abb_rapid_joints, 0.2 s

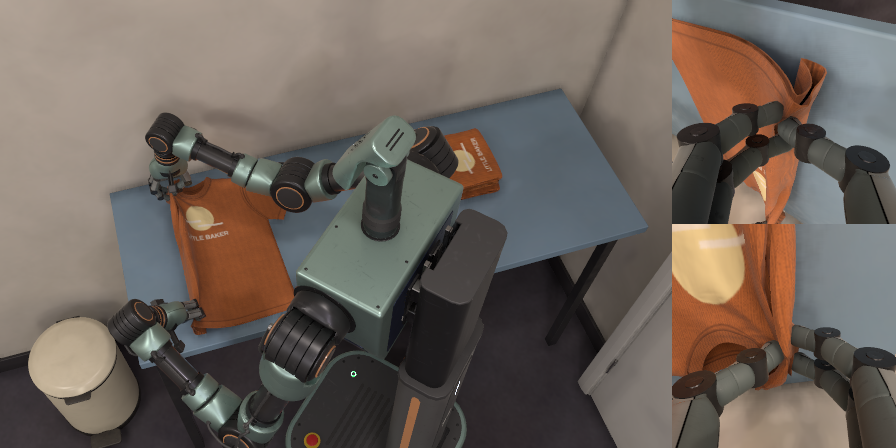R joints 51 -17 52 -9 -97 -37, 667 -73 70, 12 4 -99, 67 74 11, 2, tips 0 -8 143, 12 11 145, -12 11 146. L joints 8 18 113 59 -112 -101, 419 171 63, -5 -58 -81, 58 64 -50, 0, tips 0 4 143, 12 -8 145, -12 1 143. Torso joints 671. Base. Camera -247 675 1616, 28 -47 -84, -86 -51 1
T_ROB_R: MoveAbsJ [51.5,-16.6,52.3,-9.2,-97.5,-37.2], vmax, fine, tool0;
T_ROB_R: g_MoveTo 1.6;
T_ROB_R: Set_thumb [0.0,-7.9,142.6];
T_ROB_R: Set_index [11.5,10.6,145.3];
T_ROB_R: Set_middle [-11.5,11.1,145.5];
T_ROB_L: MoveAbsJ [7.7,17.8,113.3,59.4,-111.8,-101.1], vmax, fine, tool0;
T_ROB_L: g_MoveTo 0.0;
T_ROB_L: Set_thumb [0.0,4.3,142.7];
T_ROB_L: Set_index [11.5,-7.6,145.5];
T_ROB_L: Set_middle [-11.5,1.0,142.5];
Set_torso [671.3];
Set_base [0.0,0.0,0.0];

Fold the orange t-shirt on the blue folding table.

T_ROB_R: MoveAbsJ [48.9,-16.3,57.0,-9.6,-99.6,-38.3], vmax, fine, tool0;
T_ROB_R: g_MoveTo 0.0;
T_ROB_R: Set_thumb [0.0,9.1,133.3];
T_ROB_R: Set_index [11.5,-4.2,138.9];
T_ROB_R: Set_middle [-11.5,-4.6,138.4];
T_ROB_L: MoveAbsJ [6.4,16.4,115.4,58.3,-112.4,-100.5], vmax, fine, tool0;
T_ROB_L: Set_thumb [0.0,-12.2,133.2];
T_ROB_L: Set_index [11.5,9.5,137.4];
T_ROB_L: Set_middle [-11.5,8.9,138.3];
Set_base [8.5,7.7,0.0];
